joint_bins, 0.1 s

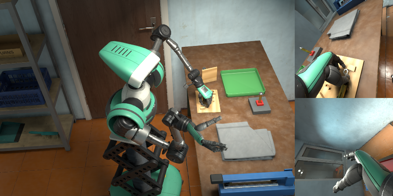R joints 63 1 16 126 -11 -96 101, 514 -365 565, 96 23 17, 28 -88 -39, 96, tips 15 -12 123, 21 106 124, 4 106 125, -13 107 122, -28 104 102. L joints 8 109 -43 125 85 -10 -2, 355 345 24, -1 0 -100, -86 50 0, 15, tips 15 -25 124, 15 -67 125, 6 -43 74, -10 -40 66, -21 -39 60. Torso joints 270. Base. Camera 565 -1276 1574, -26 70 -67, 96 26 -10

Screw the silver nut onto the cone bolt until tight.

128 128 128 128 128 128 128 255 128 128 128 128 128 128 128 128 128 128 128 128 128 128 128 128 128 128 128 128 128 128 30 128 126 129 128 130 128 128 128 128 128 128 128 128 128 128 128 128 128 128
